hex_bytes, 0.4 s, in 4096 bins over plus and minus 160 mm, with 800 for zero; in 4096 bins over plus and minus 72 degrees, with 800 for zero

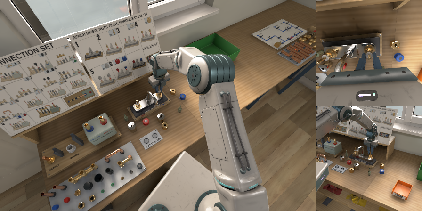R 4 688 542, -1 100 1, 84 0 54, 19. Base. Head 41 58. Camera 797, 0 85 53, 100 0 0

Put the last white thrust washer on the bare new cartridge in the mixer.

7F1802879800800800FF5800800800800800
